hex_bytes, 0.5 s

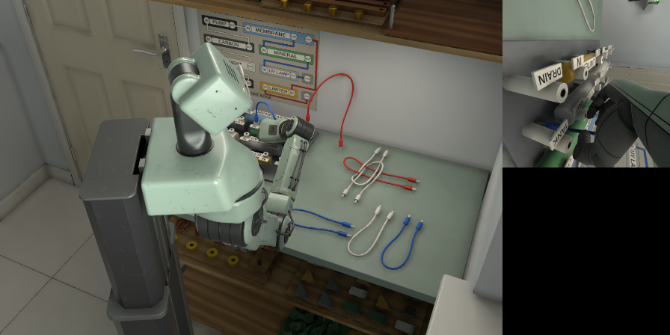R 47 1168 1535, 27 62 74, -95 6 29, 13, tips 22 33 128, 24 79 130, 8 52 89, -13 48 80. Base. Camera 1249, -3 65 76, 100 4 0

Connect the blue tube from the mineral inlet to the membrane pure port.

7907E17F67A3521871E08800800800800800800800800800800800800800800800
